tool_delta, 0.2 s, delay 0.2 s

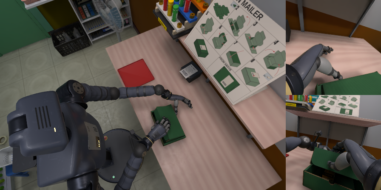R 43 926 230, 28 64 72, 74 -62 26, 35, tips 16 22 124, 21 70 125, 4 72 125, -13 77 121, -27 74 109. L 202 1019 321, 33 57 -75, -91 0 -40, 96, tips 15 9 124, 21 -105 124, 4 -106 125, -13 -107 122, -28 -103 103. Base. Camera 1926, -7 91 40, 100 7 0

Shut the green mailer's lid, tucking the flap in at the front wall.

R490471516488499491501t499498500m500499500r500500500l500499500 L499500501500500500500t500505499i500500500m500500500r500501500l500498499 B500500500
